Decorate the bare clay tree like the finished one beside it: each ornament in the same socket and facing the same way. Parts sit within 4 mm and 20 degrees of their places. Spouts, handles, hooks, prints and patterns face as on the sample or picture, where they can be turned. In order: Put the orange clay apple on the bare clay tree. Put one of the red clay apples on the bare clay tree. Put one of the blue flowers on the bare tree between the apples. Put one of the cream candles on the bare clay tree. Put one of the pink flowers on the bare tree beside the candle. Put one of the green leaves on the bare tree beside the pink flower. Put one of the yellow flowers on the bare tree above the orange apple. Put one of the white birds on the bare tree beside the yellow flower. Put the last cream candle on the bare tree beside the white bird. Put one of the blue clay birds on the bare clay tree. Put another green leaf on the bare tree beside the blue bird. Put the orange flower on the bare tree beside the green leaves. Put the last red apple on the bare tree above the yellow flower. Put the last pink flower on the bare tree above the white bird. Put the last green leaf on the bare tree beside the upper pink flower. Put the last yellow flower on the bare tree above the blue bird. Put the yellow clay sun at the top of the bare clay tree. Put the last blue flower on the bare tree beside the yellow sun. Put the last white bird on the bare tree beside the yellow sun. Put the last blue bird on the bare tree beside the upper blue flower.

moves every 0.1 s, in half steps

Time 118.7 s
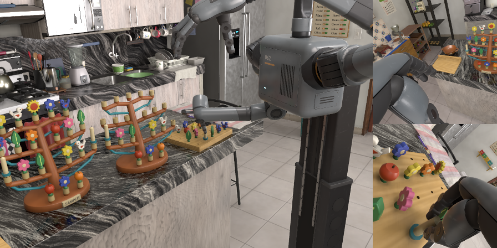C521 R517673669513599509518489598003t517531624i525559626m506543575r487540566e594628618 L509535437490594534599507512096t517513622i529394623m506393625r482393621e617535425

Rm500500497r500500497
Rt501508498i500493498m500500497
Rm500500497r500500497
Rm500500497r500500497
Ri499492498m500500497
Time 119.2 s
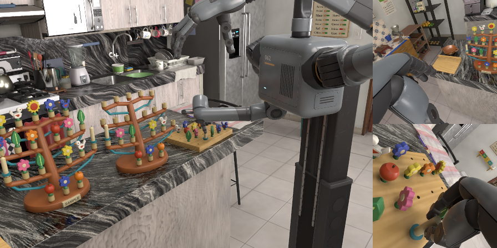C521 R517673669513599509518489598002t516532623i525559625m506544570r487541562e594628618 L509535437490594534599507512096t517513622i529394623m506393625r482393621e617535425

R500498500m500500497r500501498
R500488500e503496510
R500476500e503492519
R499460498e503488528
R494448496e497492524
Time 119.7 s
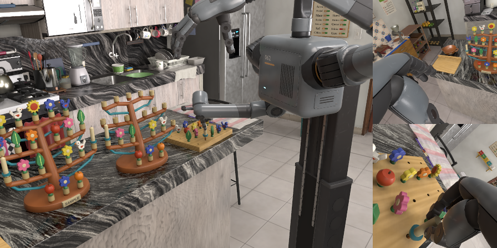C521 R517667669513599509518489598002t516532624i525559626m506544567r487542560e595627621 L508535437490594534599507512096t517513622i529394623m506393625r482393621e617535425

R475436486e473502518
R453428474e446512514
R438424467e427516511
R433426465e402532462
R432430463e383542407
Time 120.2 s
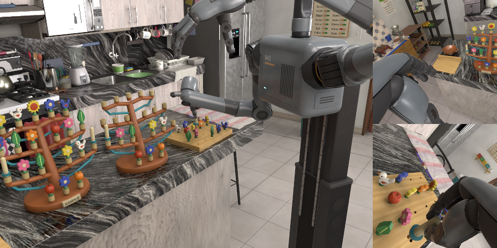C521 R503647661512599509518489598002t516532624i525559626m506544567r487542560e579631621 L509535438490594533599507512096t517513622i529394623m506393625r482393621e617535425

R434434459e374532389
R434434459e377510404
R434432459e383492421
R431434461e389480433
R432442463500500500500e402472445
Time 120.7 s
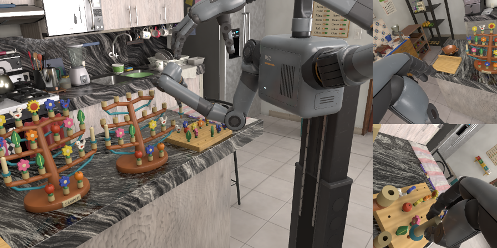C521 R484629650513599509518489598002t516532624i525558626m506544567r487542560e547632597 L509535437490594533599507512096t517513622i529394623m506393625r482393621e617535425

R444466470e433474462
R457490477
R478512487
R494522496
R501518502
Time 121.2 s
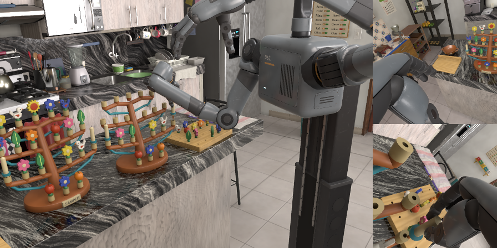C521 R477629646513599509518489598002t516532624i525558626m506544567r487542560e538629591 L508535437490594534599507512096t517513622i529394623m506393625r482393621e617535425

hold
hold
hold
R499502503
R497504508
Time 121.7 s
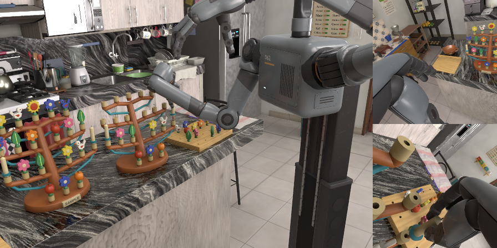C521 R477630646513599509518489598002t516532624i525558626m506544567r487542560e538629591 L508535437490594534599507512096t517513622i529394623m506393625r482393621e617535425

hold
R499502503t503508499r500500499
R500506500
R500510500
R500512500
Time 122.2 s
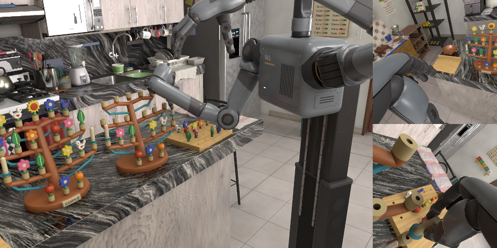C521 R476631647513599509518489598002t517532624i525559626m506544567r487541559e539629591 L508535437490594534599507512096t517513622i529394623m506393625r482393621e617535425

R500514500
hold
hold
hold
hold
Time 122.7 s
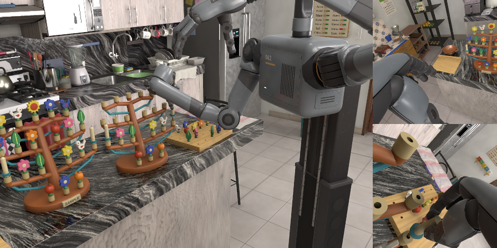C521 R476632647512599509518489598002t517533624i525559626m506544567r487541559e539629591 L509535437490594534599507512096t517513622i529394623m506393625r482393621e617535425

R499504503
R501498502
R500492500
R500488500
hold
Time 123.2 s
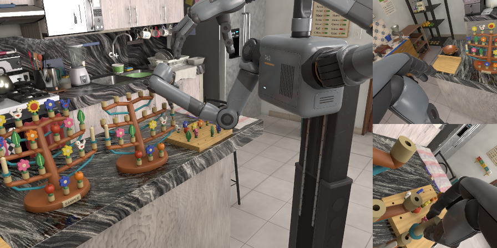C521 R476630647513599509518489598002t517532624i525559626m506544567r487541559e538629591 L508535437490594533599507512096t517513622i529394623m506393625r482393621e617535425

hold
hold
R501498497
R502498495
R500500496
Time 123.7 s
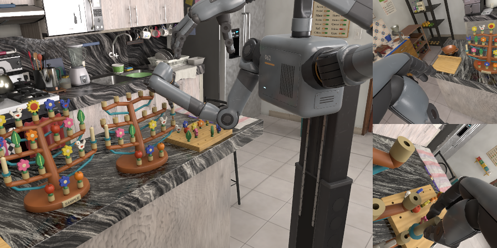C521 R476630647513599509518489598002t517532624i525559626m506544567r487541559e538629591 L508535437490594534599507512096t517513622i529394623m506393625r482393621e617535425

R499502498
R500506500
R502508499
R503512501
R501514502
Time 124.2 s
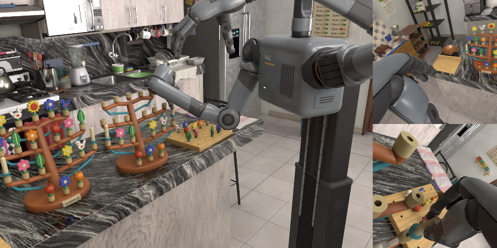C521 R477632646513599509518489598002t517532624i525559626m506544567r487541559e539629591 L509535437490594534599507512096t517513622i529394623m506393625r482393621e617535425

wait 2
R500500500
hold
R500502500
R500508500
R498514501
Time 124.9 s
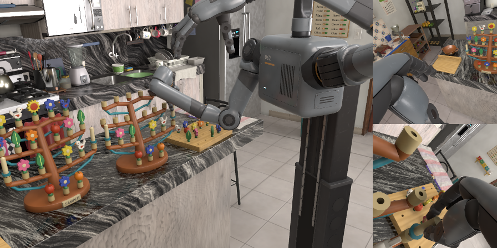C521 R476634647513599509518489598002t517532624i525559626m506544567r487541559e540630590 L509535437490594534599507512096t517513622i529394623m506393625r482393621e617535425

R498516501
R498514501
R500508500
hold
hold
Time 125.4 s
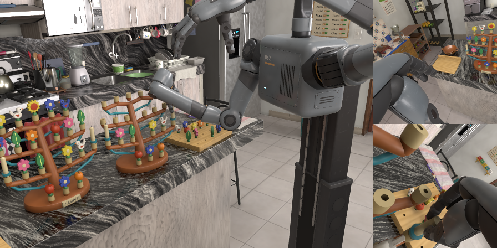C521 R476636647513599509518489598002t517532624i525559626m506544567r487541559e541630590 L509535437490594534599507512096t517513622i529394623m506393625r482393621e617535425

hold
Rt501506498i500494498
Rt500502499i500498499
R499500498t500499500i500501500
Rt500499500i500501500
Rt500498500i500502500
Rt500497500i500502500
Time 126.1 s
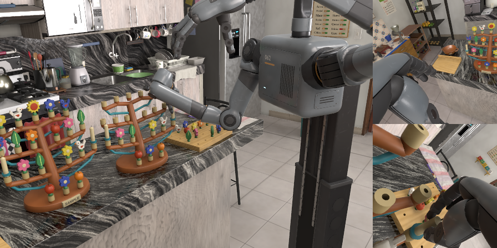C521 R476636646513599509518489598005t516530624i525561626m506544567r487541559e541630590 L509535437490594534599507512096t517513622i529394623m506393625r482393621e617535425

Rt501495500i501506500m500500501r500500501
Rt501494500i501507500m500500504r500499504
Rt500497499m500500506r500499505
Ri500502499m500500505r500499505
Rm500500503
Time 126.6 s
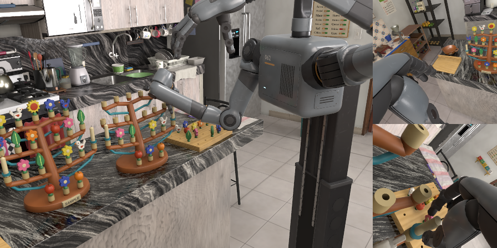C521 R476636646513599509518489598014t517525624i525568626m506543572r487540564e541630590 L509535437490594534599507512096t517513622i529394623m506393625r482393621e617535425

Rm500500502r500500502
hold
Rr500500501
R500498500
R500488500
R500472500
R502454499
